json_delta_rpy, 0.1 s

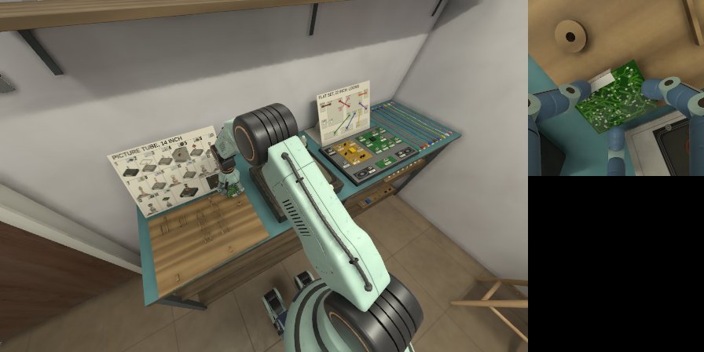R 548 83 36, 0 0 -100, 86 51 0, 56, tips 0 -35 146, 32 17 146, -31 19 146. Base. Camera 42 175 739, 56 -29 -77, -46 -89 0

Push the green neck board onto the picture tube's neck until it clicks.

{"arm": {"position": {"x": 0.0, "y": -0.1, "z": 2.4}, "grip": 0.29}}
